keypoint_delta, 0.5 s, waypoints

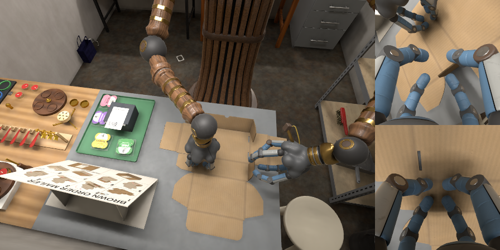R 29 842 319, -1 100 0, 57 1 -82, 30, tips 0 -25 179, 25 0 179, 0 25 179, -25 1 179. L 237 752 265, -74 67 12, 17 1 99, 50, tips 0 35 179, 35 0 179, 0 -35 179, -36 0 179. Base. Camera 862, -3 86 50, 100 4 0

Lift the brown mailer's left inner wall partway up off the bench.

R500514502500501503505501496t500500500i502499501m500504502r497500501 L508497498500500505498500496t500500500i500500500m500500500r501500500
